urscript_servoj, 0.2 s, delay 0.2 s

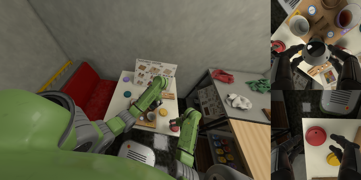R joints 8 -30 51 77 139 120 30, 394 -241 63, 0 0 -100, -19 98 0, 79, tips 18 -48 147, 18 48 146, -18 48 147, -18 -48 147. L joints -26 9 32 73 117 151 19, 491 -5 173, 0 0 -100, 56 83 0, 62, tips 19 39 146, 18 -39 146, -18 -40 146, -18 40 146. Torso joints 768. Base. Camera 101 23 854, 54 19 -82, 33 -95 0
servoj([0.1390, -0.5287, 0.8869, 1.3352, 2.4333, 2.0891, 0.5251]) # right
rq_move(95) # right
set_thumb([0.018, -0.048, 0.147]) # right
set_index([0.018, 0.048, 0.146]) # right
set_middle([-0.018, 0.048, 0.147]) # right
set_ring([-0.018, -0.048, 0.147]) # right
servoj([-0.4579, 0.1545, 0.5558, 1.2790, 2.0503, 2.6367, 0.3383]) # left
rq_move(130) # left
set_thumb([0.019, 0.039, 0.146]) # left
set_index([0.018, -0.039, 0.146]) # left
set_middle([-0.018, -0.040, 0.146]) # left
set_ring([-0.018, 0.040, 0.146]) # left
set_torso([0.768])
set_base([0.000, 0.000, 0.0000])

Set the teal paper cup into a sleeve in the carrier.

rq_move(94) # right
set_index([0.018, 0.047, 0.146]) # right
servoj([-0.4529, 0.1795, 0.4855, 1.2925, 2.1123, 2.5612, 0.3955]) # left
rq_move(160) # left
set_thumb([0.019, 0.032, 0.145]) # left
set_index([0.018, -0.027, 0.145]) # left
set_middle([-0.018, -0.027, 0.145]) # left
set_ring([-0.018, 0.026, 0.145]) # left
set_base([0.000, 0.000, -0.0002])
